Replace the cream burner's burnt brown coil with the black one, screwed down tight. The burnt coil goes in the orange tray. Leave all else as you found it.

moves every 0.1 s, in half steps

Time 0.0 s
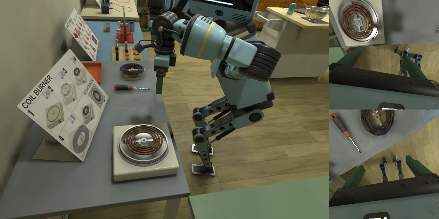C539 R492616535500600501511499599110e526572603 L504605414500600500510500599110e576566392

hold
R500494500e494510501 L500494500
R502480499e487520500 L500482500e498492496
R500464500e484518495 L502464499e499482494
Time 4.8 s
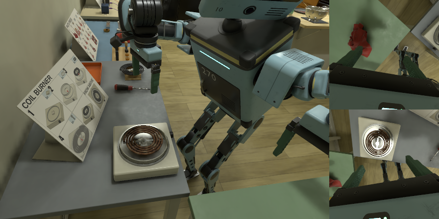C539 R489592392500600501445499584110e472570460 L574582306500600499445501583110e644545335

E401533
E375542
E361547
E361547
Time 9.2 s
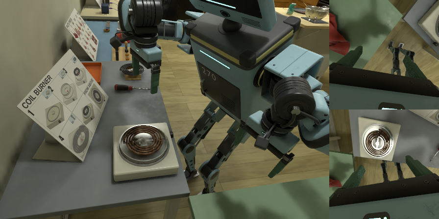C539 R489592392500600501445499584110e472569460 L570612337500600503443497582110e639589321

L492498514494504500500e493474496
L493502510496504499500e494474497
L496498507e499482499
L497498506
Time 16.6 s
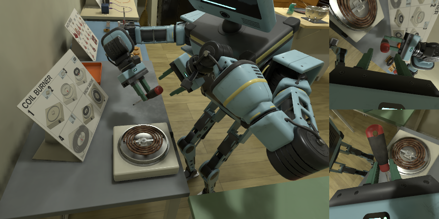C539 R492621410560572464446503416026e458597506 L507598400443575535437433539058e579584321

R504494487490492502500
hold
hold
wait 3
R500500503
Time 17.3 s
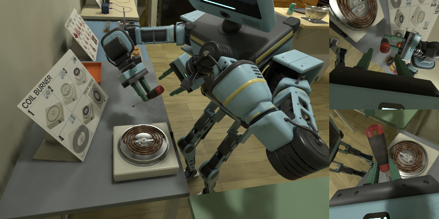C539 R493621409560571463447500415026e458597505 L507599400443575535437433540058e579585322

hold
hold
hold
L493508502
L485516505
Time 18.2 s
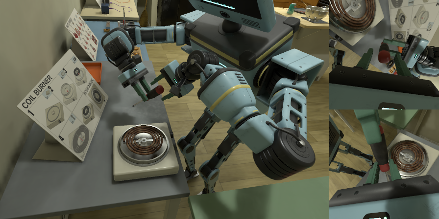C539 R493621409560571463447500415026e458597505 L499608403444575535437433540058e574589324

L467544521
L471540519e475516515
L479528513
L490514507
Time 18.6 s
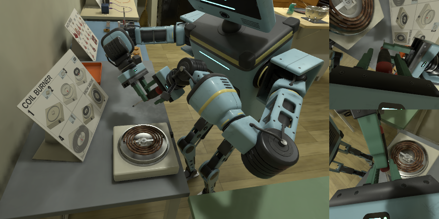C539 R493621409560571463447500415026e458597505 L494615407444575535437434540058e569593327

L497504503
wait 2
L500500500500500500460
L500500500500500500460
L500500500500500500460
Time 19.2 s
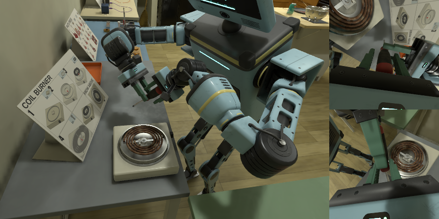C539 R493621409560571463447500415026e458597505 L494615407443575535437433540044e568594327

L500500500500500500460
L500500500500500500471
hold
hold
hold
R500500500500500500524
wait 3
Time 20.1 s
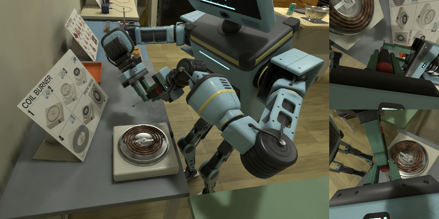C539 R493621409560571463447500415026e458597505 L494615407443575535437433540029e568594327

hold
hold
hold
hold
R499498501
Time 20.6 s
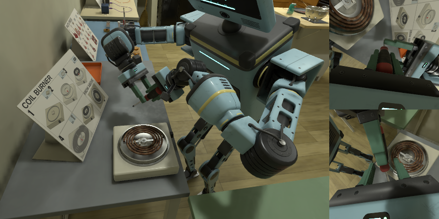C539 R493621409560571463447500415050e458597505 L494615407443575535437433540029e568594327

R496496502
R486484509
R471466519
R461458527506506500500
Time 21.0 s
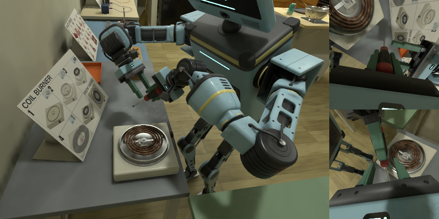C539 R488616412560571463447501415050e458596507 L494615407443575535437433540029e568594327

R464466532518518498500
R476490532534534499500 L500500497494506500500
R490516531550552500500e501458517 L500498492487514502500
R501532531558564500500e500458514 L498494484475530504500
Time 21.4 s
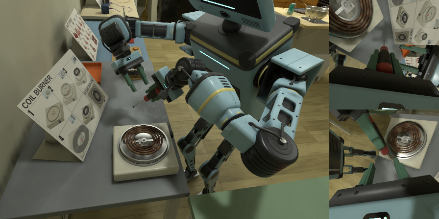C539 R484615419549581468424522438050e458589511 L493615406445576534441436549029e568592327

R504536531559572501500e500462508 L498492476459548506500
R502540532557578504500e502466504 L498492470448562506500
R501536531553580508500e502464504 L498488468445570506500
R502536532547582511500e501466501 L498488468448576503500
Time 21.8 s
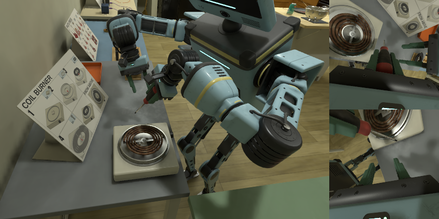C539 R484624426530593481405531501050e458581512 L493613400458587526476461589029e566584328

R502538532543584513500e501472496 L496490466450578500500
R501534531537586516500e502470489 L496486466453580500500
R501534531532588519500 L496488466458582498500
R502532530526580519500 L497490465460584496500
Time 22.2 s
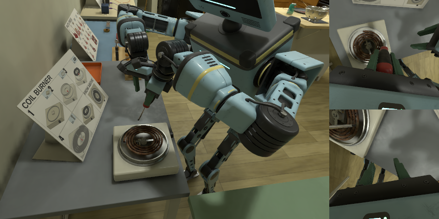C539 R485631433509599494424511564050e458575511 L493610392473595517533492594029e562577331

R502526524519566518500 L497488465463586493500
R500516514510544512500 L497486465467588491500
R500508508506522505500 L498486468471588490500
L498486468474586487500
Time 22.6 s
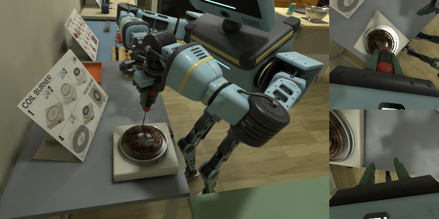C539 R485634436500600500444500583050e458573508 L492607385489599507583505555029e558574335

L499490469478582485500
L499500475485566486500e485488516
L499514483491544492500
L500522492496524496500
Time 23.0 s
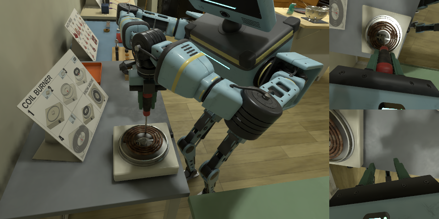C539 R485634436500600500443500582050e458573508 L492609380499600500599501515029e554572338

L500524497
L499518499
L500510500
hold
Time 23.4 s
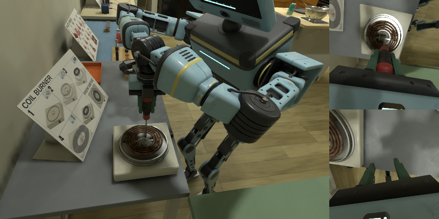C539 R485634436500600500443500582050e458573508 L492612380500600500599500514029e554574338

hold
L500498500
hold
hold
L499498501
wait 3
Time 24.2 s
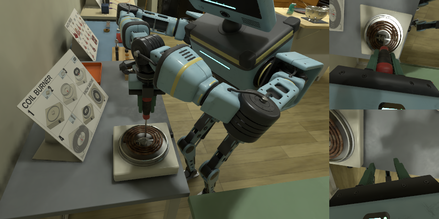C539 R485634436500600500443500582050e458573508 L492612380500600500599500514029e554574338

L499502499500548500500
L499502499500598500500
L496504499500616500500e494508503
Re501494499 L494504500500614500500
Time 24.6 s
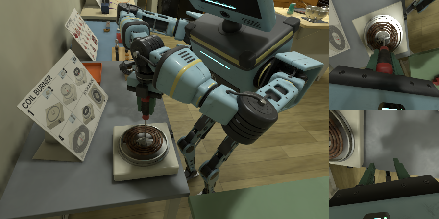C539 R485634435500600500443500582050e458573508 L492612380500600500591500459029e554576339

L494502500500614500500
L497502503499616501500
L497506500500616500500e500504500
L497502500500614500500
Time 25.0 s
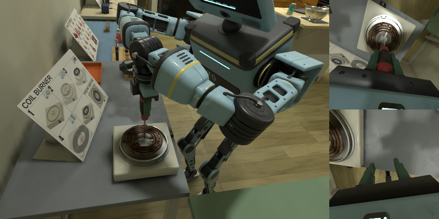C539 R485634436500600500443500582050e459573508 L491613380500600500528500404029e553577339

L497500500500580500500
L499500501500534500500
hold
hold
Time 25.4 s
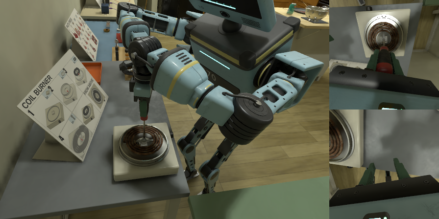C539 R485634436500600500443500582050e459573508 L490613380500600499493500400029e552578340

L500510500
L499520501500492500500e507490496
L500516500500450500500e511456497
L500504497500406500500e510458498
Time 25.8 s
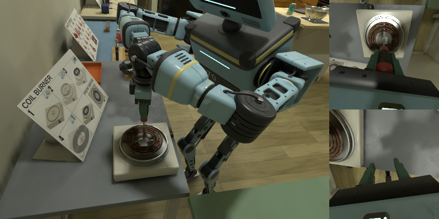C539 R485634436500600500443500582050e459572508 L490615380500600500508500400029e553574339

L500504497500384500500
L500504497500378500500e503486500
L499504499499378499500
L499504499499378499500
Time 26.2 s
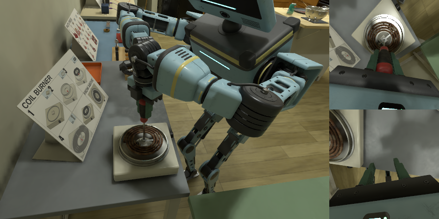C539 R485634436500600500443500582050e459573508 L490615380500600500582500442029e554570339

L500504500497378500500e501488501
L503504500499378501500
L501504499499380501500e504486501
L500504497500380500500
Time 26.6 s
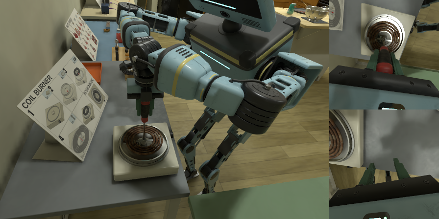C539 R485634436500600500443500582050e459573508 L491615380500600500596500528029e555568339

L497504500499378499500e500484506
L497504500499378499500
L499504499499384499500
L501504499499388501500
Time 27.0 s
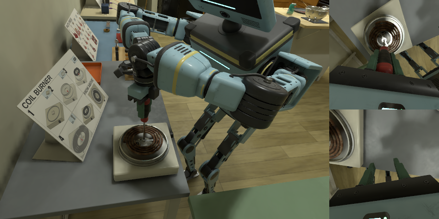C539 R485634436500600500443500582050e459573508 L490615380501600500540500592029e555565340

L501504499499384501500
L501504499499380501500
L497504497499380499500e503480506
L499504499499380499500
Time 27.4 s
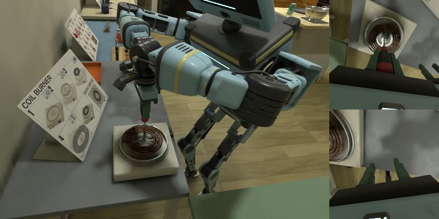C539 R485634436500600500443500582050e459573508 L491615380500600501456499590029e556562340

L500504500497378500500
L500504500497378500500e503482506
L497504497499380499500
L497504497499384499500e503478508
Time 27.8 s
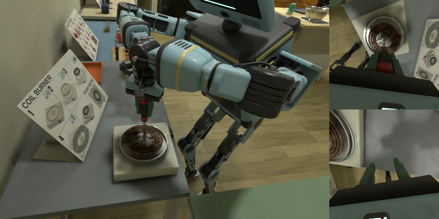C539 R485634436500600500443500582050e459573508 L490615381500600501402500521029e557559341

L501498499497424500500
L500488500497482500500
L500486500497540500500
L501492499499584501500e499504499
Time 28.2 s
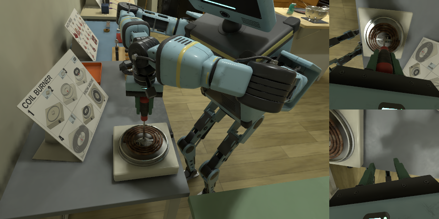C539 R485634436500600500443500582050e459573508 L490613380500600500400500502029e557556342

L501498499500608500500e500506497
L500498500500616500500
L497500500501620499500e494516497
L499500499501620499500
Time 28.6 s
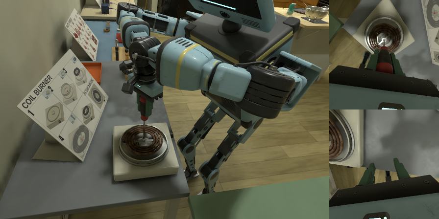C539 R485634436500600500443500582050e459573508 L490613380500600500434500576029e556559341

L501500501500620500500
L501502501500622500500e498522493
L500500500500622500500
L499498499500620500500e498516496
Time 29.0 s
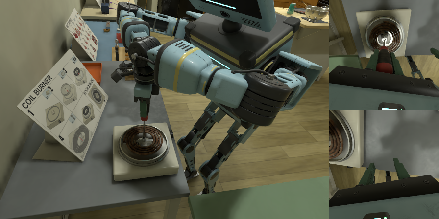C539 R485634436500600500443500582050e459572508 L490613380500600500518500598029e556563340

L500500500500620500500
L500498500500620500500e500510497
L500502500500620500500
L497498500500622500500
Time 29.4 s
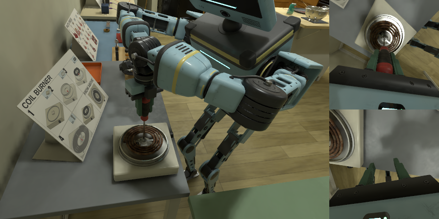C539 R485634436500600500443500582050e459572508 L490613380500600500588500548029e555566340

L500500500500622500500e496514499
L499500501500620500500
L499500501500620500500e497510500
L500500503500622500500
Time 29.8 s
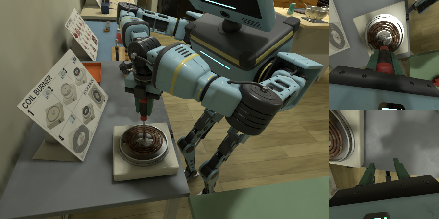C539 R485634436500600500443500582050e459573508 L490613380500600499592499461029e554570340

L503500500501622501500e500508497
L501500501500620500500
L500498500500618500500
L500500500500612500500e497510500
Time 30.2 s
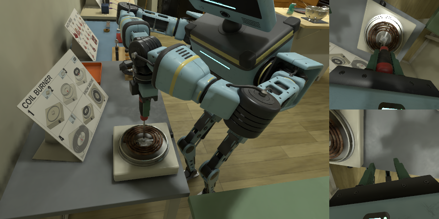C539 R485634436500600500443500582050e459572508 L490613380500600499527499404029e554572339

L499500501500576500500
L499498501500532500500
L500500500
hold
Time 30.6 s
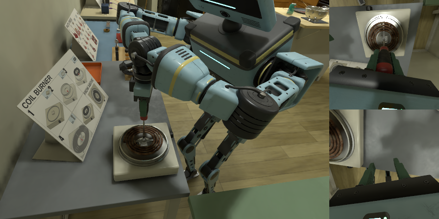C539 R485634436500600500443500582050e459572508 L490613380500600499493499400029e553573339

hold
hold
L500508500
L500516500500492500500
L500514500500452500500
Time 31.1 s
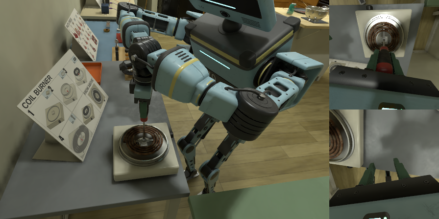C539 R485634436500600500443500582050e459572508 L490615380500600500500500400029e553574339

L501506499500406500500e506490497
L501504499500386500500
L501504499500384500500
L499504501499382499500e501492501
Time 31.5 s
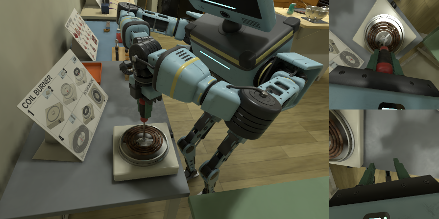C539 R485634436500600500443500582050e459573508 L490615380500600500573500431029e554572339

L499504501499378499500
L500504500500378500500e501486501
L500504500500378500500
L500504500500378500500
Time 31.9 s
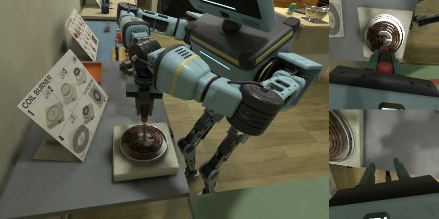C539 R485634436500600500443500582050e459573508 L490615380500600499599500514029e554569339

L499504499500378500500e501488499
L499504499500378500500
L499504499500378500500e504486501
L500504500499378501500
